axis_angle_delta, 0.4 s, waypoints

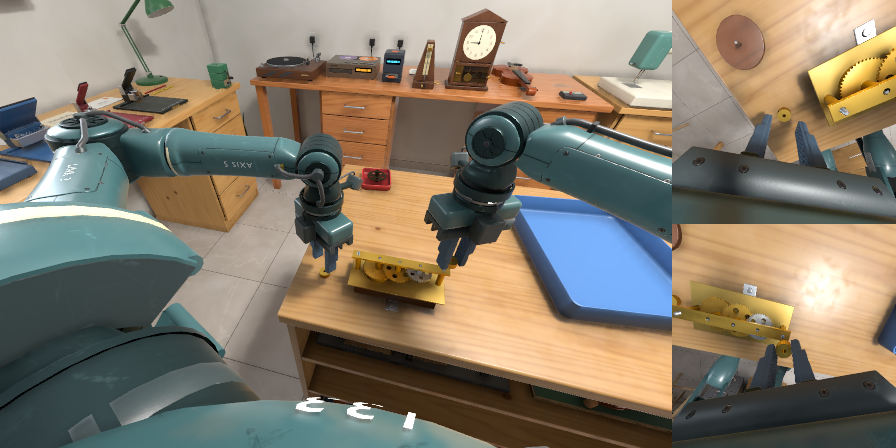R 443 83 110, -1 -1 -100, 77 -64 0, 21. L 356 283 48, -1 0 -100, -28 -96 0, 34. Base. Head 38 42. Camera 95 51 448, 59 46 -67, 61 -79 0

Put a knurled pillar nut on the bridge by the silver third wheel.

right position: 0.1 0.1 -0.2; rotation: 0.93 -0.05 -0.37 0.1; gripper: 1.2
left position: 0.0 0.0 0.0
base: 0.0 0.0 0.0
head: -0.1 0.0
